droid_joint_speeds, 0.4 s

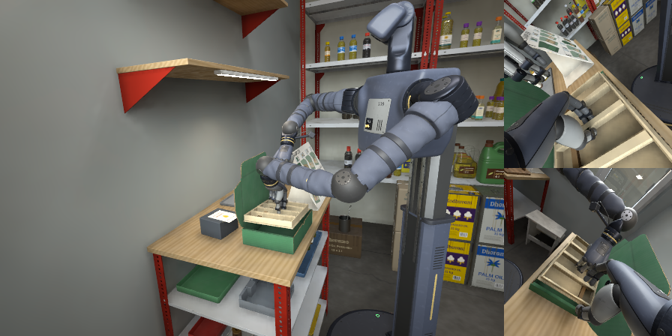R joints 97 82 -121 133 75 -35 -2, 372 -233 203, 0 0 -100, 58 82 0, 46, tips 15 16 124, 24 77 125, 6 77 125, -10 40 66, -21 39 59. L joints 50 0 -65 70 74 -81 -69, 438 -116 102, 6 6 -100, 59 81 8, 9, tips 15 -33 124, 23 -58 125, 7 -57 125, -10 -43 56, -22 -41 51. Torso joints 843. Base. Camera 685 857 536, -14 -96 -25, -99 16 -5

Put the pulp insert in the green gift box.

[0.00, 0.00, 0.00, 0.00, 0.01, 0.00, -0.01, 0.52, 0.000, 0.000, 0.000, 0.000, 0.000, 0.000, 0.000, 0.000, 0.000, 0.000, 0.000, 0.000, 0.000, 0.000, 0.000, 0.04, -0.07, -0.16, -0.17, 0.03, 0.13, -0.05, 1.00, 0.000, 0.000, 0.000, 0.000, 0.000, 0.000, 0.000, 0.000, 0.000, 0.000, 0.000, 0.000, 0.000, 0.000, 0.000, -0.001, 0.000, 0.000, 0.000]
